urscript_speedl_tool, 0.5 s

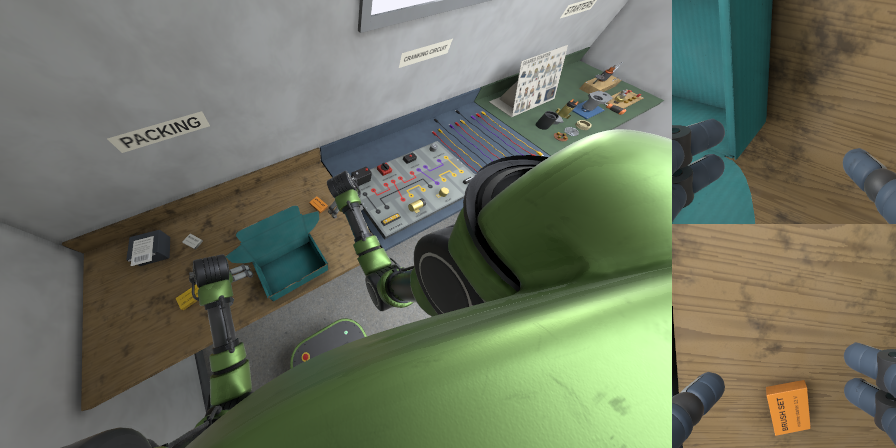R 21 798 531, -21 98 5, -72 -12 -69, 71, tips 0 -45 146, 12 44 147, -12 44 147. L -350 794 224, 14 93 34, -82 30 -49, 71, tips 0 44 145, 12 -43 147, -12 -43 147. Base. Camera 919, 0 87 50, 100 0 0

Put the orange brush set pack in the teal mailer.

speedl(in_tool([-0.139, 0.012, 0.067, 0.16, 0.13, -0.10]), a=5) # right
rq_move(70) # right
set_thumb([0.000, -0.016, 0.000]) # right
set_index([0.000, 0.015, 0.000]) # right
set_middle([0.000, 0.015, 0.000]) # right
speedl(in_tool([-0.019, 0.113, -0.013, -0.18, 0.04, -0.06]), a=5) # left
rq_move(75) # left
set_thumb([0.000, 0.017, 0.000]) # left
set_index([0.000, -0.016, 0.000]) # left
set_middle([0.000, -0.015, 0.000]) # left
set_base([0.000, 0.000, 0.000])
